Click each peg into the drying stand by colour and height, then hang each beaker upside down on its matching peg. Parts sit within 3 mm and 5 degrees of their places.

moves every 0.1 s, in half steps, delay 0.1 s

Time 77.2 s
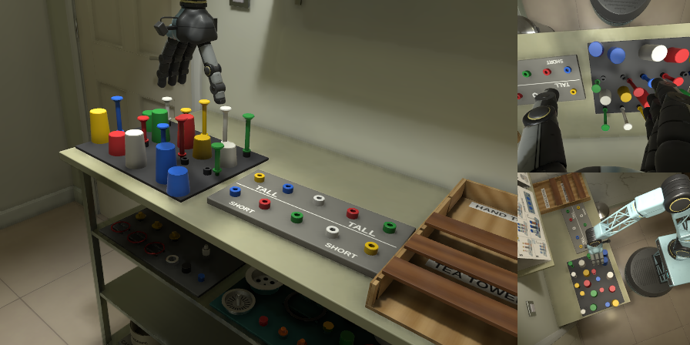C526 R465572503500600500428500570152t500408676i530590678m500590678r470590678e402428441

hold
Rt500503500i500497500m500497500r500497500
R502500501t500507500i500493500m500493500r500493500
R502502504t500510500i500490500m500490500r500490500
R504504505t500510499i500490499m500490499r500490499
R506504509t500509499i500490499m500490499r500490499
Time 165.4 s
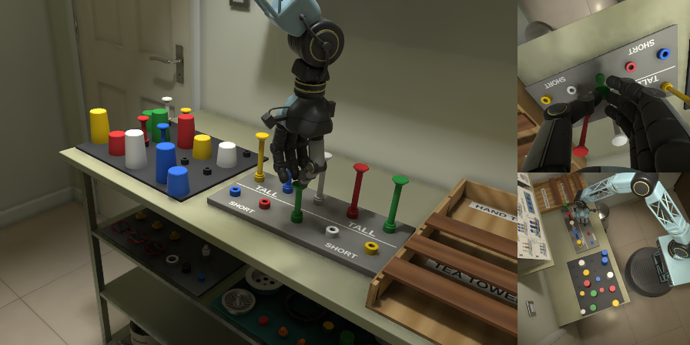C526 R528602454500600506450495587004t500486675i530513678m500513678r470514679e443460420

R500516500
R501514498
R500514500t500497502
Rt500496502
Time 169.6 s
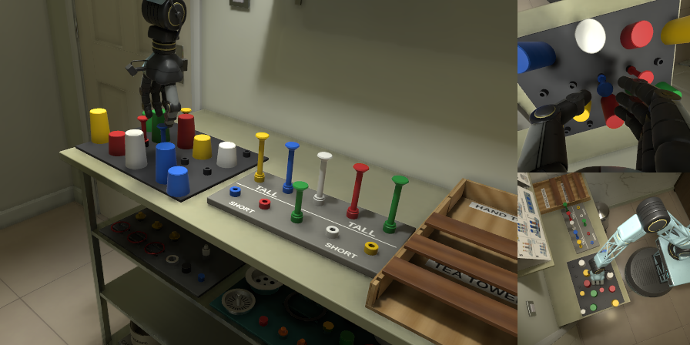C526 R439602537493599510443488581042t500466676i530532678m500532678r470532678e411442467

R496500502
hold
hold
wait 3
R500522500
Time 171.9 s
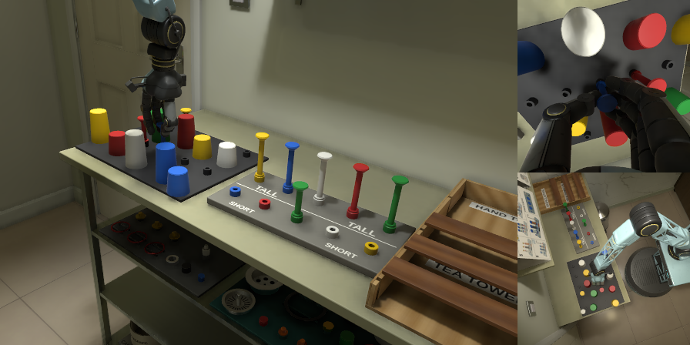C526 R438613537493599510443488581009t500486674i530510676m500519678r470512676e415447472

R504456493
R514444485m500487496
R536440463
R553446444t500508497
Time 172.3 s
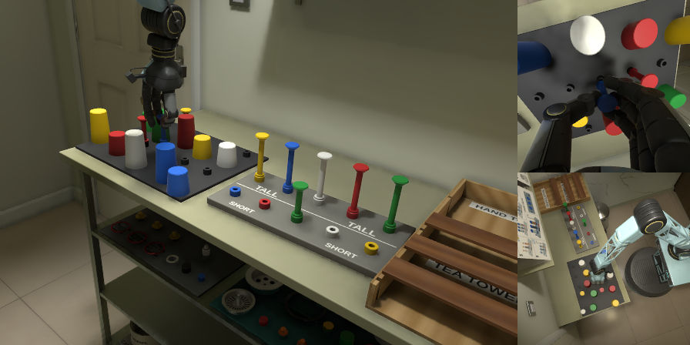C526 R439605536493599510443488581009t500486674i530508675m500518678r470510675e413443467

R569460426501500503500m500488496
R577472418501502503500
R580488416t500508497i500501500
R579500415t500507498i500501501
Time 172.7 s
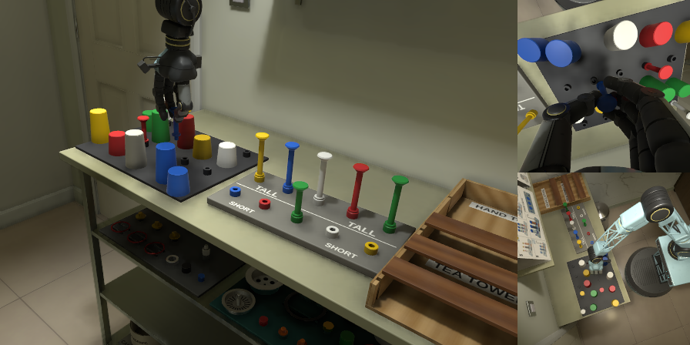C526 R452596522493599511444487582009t500486674i530508675m500518678r470510675e414439453

R580512413498502499500e529510459
R580516413e531514463
R580516416498502499500r500501501e533518460
R580514416500502500500t500506498m500490497e535520456
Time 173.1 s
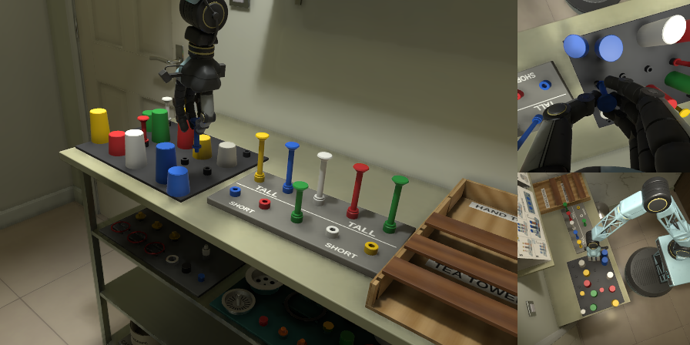C526 R471598503493599511445487582009t500486675i530509676m500518678r470510675e423442441

R579516415500502500500t500505498i500501500m500491497r500501501e535522456
R574518419t500504499m500491498r500501501
R563518431498502499500t500503499i500502501m500492498
R551518447t500502499m500491497r500501500
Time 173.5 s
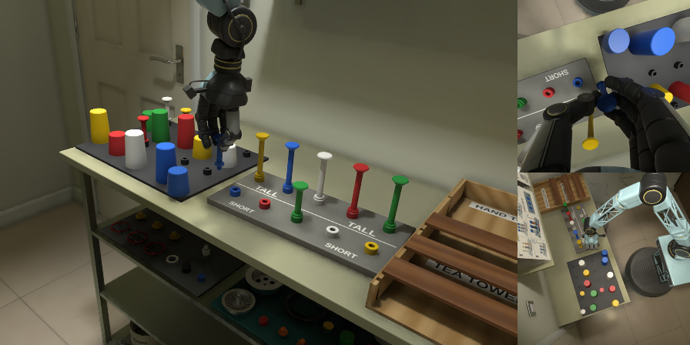C526 R486601485492599511446487583010t500485675i530510676m500518678r470511677e430447432

R534512465t500502499m500492497r500501500
R520508477t500502500m500493498
R509502489i500501500m500492497r500501500
Rt500503499
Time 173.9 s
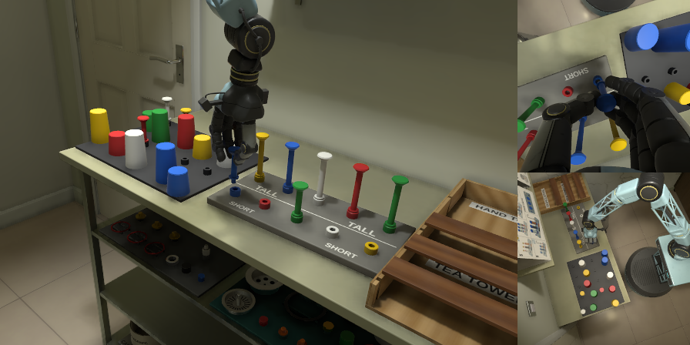C526 R493604479493599511446487583010t500484675i530511677m500518678r470512677e432449430

Rm500492498
R500500500t500503499m500493498
Rm500492497
hold
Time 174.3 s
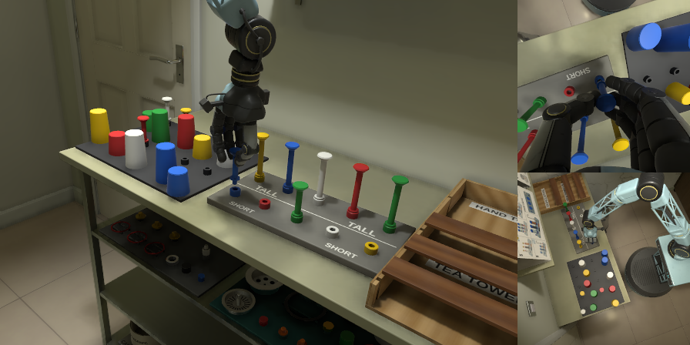C526 R493604478493599510446487583010t500484675i530511677m500518678r470513677e433449429

hold
R500506500501500498500
R501514498
R502518497501500498500
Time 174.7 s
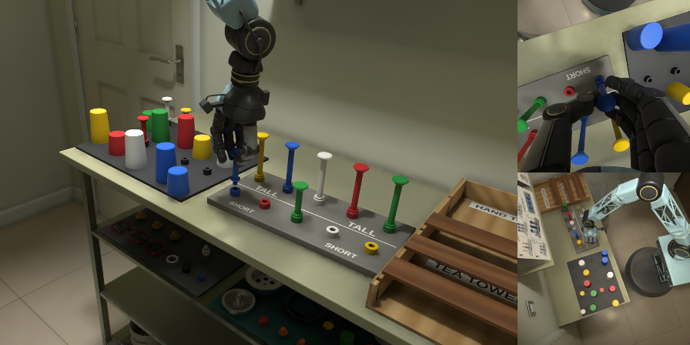C526 R493605478494599511446487583010t500484675i530511677m500517678r470513677e433450429

R501514498
R500512500
R500508500
hold
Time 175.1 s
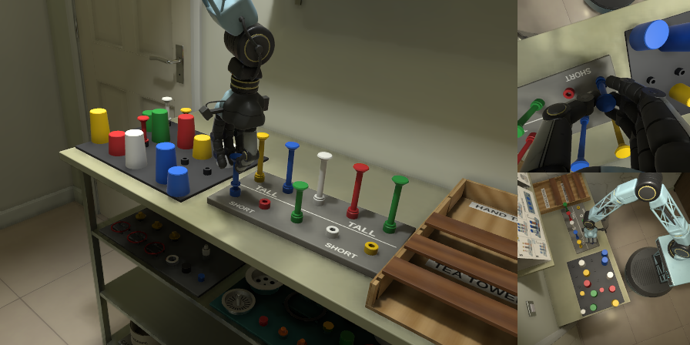C526 R494608478494599511446487583010t500484675i530511677m500517678r470513677e434451429

hold
Rm500491497
Rt500504499
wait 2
R501504498502500501500t500508497i500497499m500489496r500497499
R502506497503500502500t500514494i500494498m500486495r500494498
R503510495503500502500t500515494i500493498m500485495r500494498
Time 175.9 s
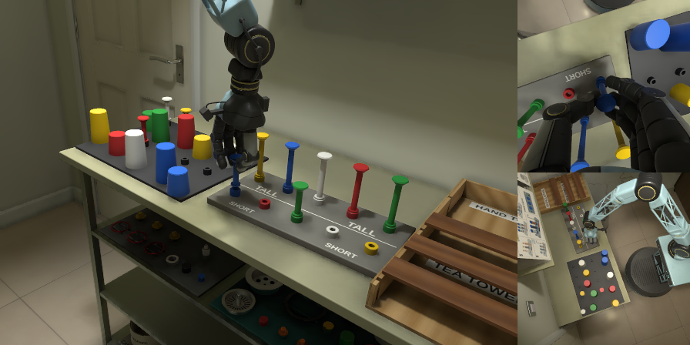C526 R494608478494599512446487583009t500484675i530511677m500517678r470512676e435451429

R502514497m500484494
R500516500502500501500m500482494r500497499
R498520499
R498518499m500481493
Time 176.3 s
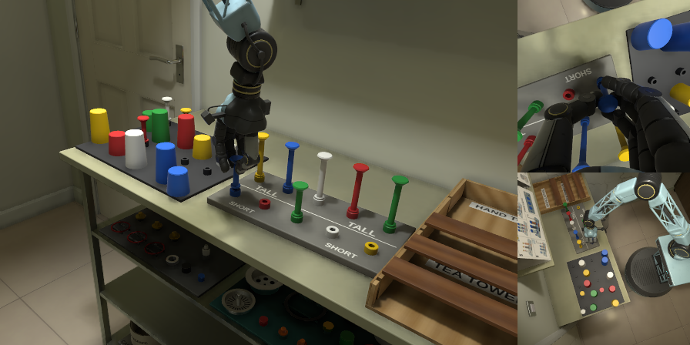C526 R494610478493599514446485583007t500488674i530504675m500519678r470506675e437453427

R498516499m500480493
R499516502
hold
Rt500514493m500485496
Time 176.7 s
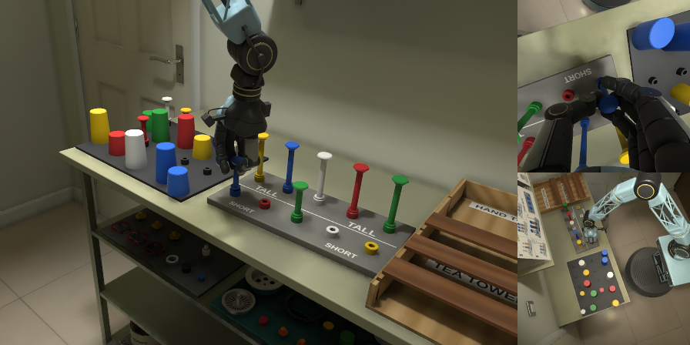C526 R494610478493599514446484583007t500488674i530504675m500519678r470505674e437454427

hold
hold
hold
R498508499t500509496m500487497
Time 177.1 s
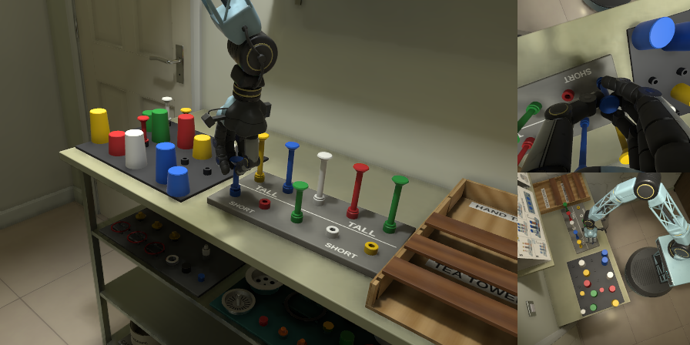C526 R494610478493599514446484583007t500490673i530504675m500520678r470505674e437454427

R498502499t500503499m500495499
R498502499t500499500m500499500
Ri500501500m500500499r500501500
R497502501t500499500i500502500m500500499r500502500
Rt500499500m500501500
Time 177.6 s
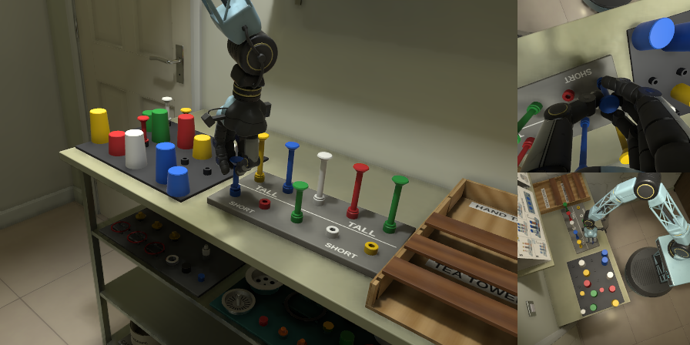C526 R494610477493599514446484583010t500488673i530504675m500522678r470505674e437454427

Rt500497500i500504500m500502500r500504500
Rt500491501i500511502m500506501r500510502
Rt500488502i500514503m500506500r500512503
Ri500512503m500503500r500511503
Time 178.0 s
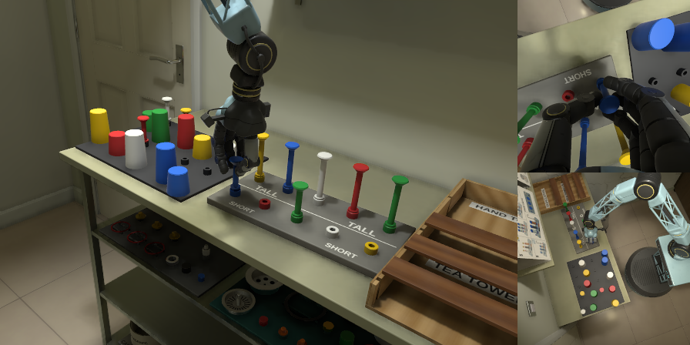C526 R494611477493599514446485583019t500483674i530512676m500526679r470513675e437453427

Ri500508502m500499500r500507502
R499498502t500496501i500505501m500499500r500505501
R496494507t500494501i500507501m500503500r500507501
R493490510t500491501i500509500m500507500r500510501
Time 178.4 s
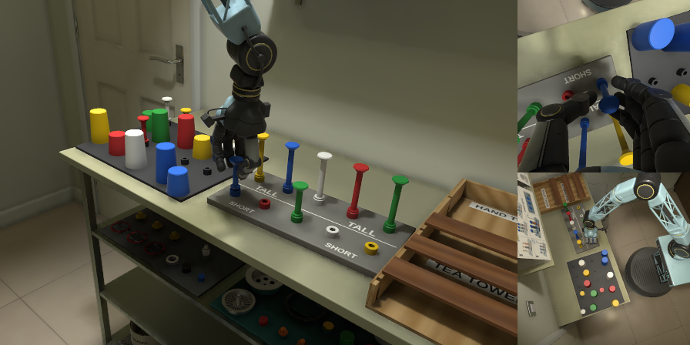C526 R494610478493599514446485583028t500475675i530522678m500527678r470522678e436453427

R495486508t500492500i500508500r500509500
R498486503m500503500
R500484500m500500499
R500482500m500498500
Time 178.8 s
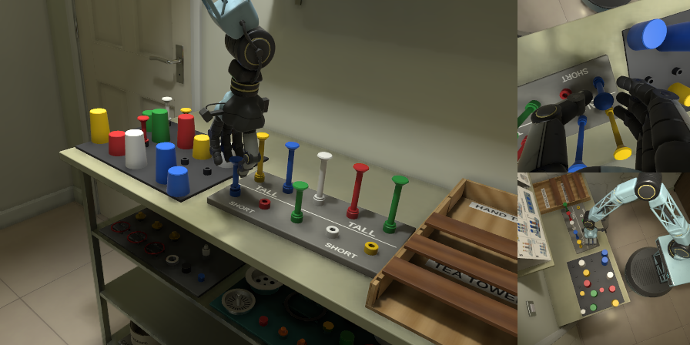C526 R493608479493599514446485583042t500467676i530530678m500533679r470531678e435452428

R500476500m500499500
R500474500t500502500i500497500m500498500r500498500
R500474500497500498500t500505500i500494500m500495500r500494500
R500476500493500496500t500509500i500491500m500492500r500491500
